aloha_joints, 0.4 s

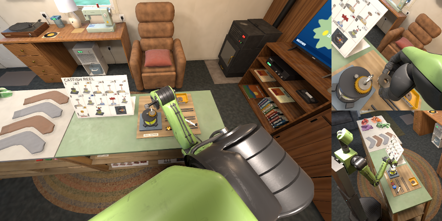R joints 10 7 124 -95 11, 495 -199 212, 3 -1 -100, 99 -16 3, 30, tips 15 25 124, 23 70 125, 6 70 125, -10 43 56. Torso joints 816. Base. Head -31 56. Camera 111 -37 759, 48 -29 -83, -51 -86 0
[0.171, 0.121, 2.157, -1.660, 0.185, 0.32, 0.015, 0.025, 0.124, 0.023, 0.070, 0.125, 0.006, 0.070, 0.125, -0.010, 0.043, 0.056, 0.816, 0.000, 0.000, 0.000, -0.539, 0.974]

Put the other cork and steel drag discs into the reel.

[0.195, 0.044, 2.115, -1.632, 0.073, 0.16, 0.015, 0.034, 0.122, 0.023, 0.067, 0.124, 0.006, 0.063, 0.123, -0.010, 0.042, 0.056, 0.816, 0.000, 0.000, 0.000, -0.537, 0.973]
